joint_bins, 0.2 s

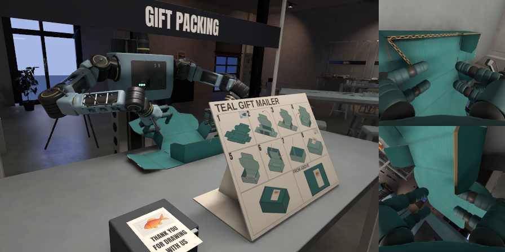R joints 45 53 -52 109 118 -82 151, 353 -86 95, -40 71 -58, -41 -70 -58, 38, tips 19 -27 111, 19 27 112, -19 27 111, -19 -27 111. L joints 69 44 -73 91 109 -63 128, 508 58 84, -1 -69 -72, 1 -72 69, 38, tips 19 27 112, 19 -27 111, -19 -27 112, -19 27 111. Torso joints 601. Base. Camera 1175 -595 349, -75 61 -26, 62 78 3

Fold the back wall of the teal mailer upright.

137 118 127 113 128 121 128 87 128 128 128 128 128 128 128 128 128 128 128 128 128 128 128 128 128 128 128 115 128 128 128 128 128 128 128 128 128 128 128 128 128 128 128 128
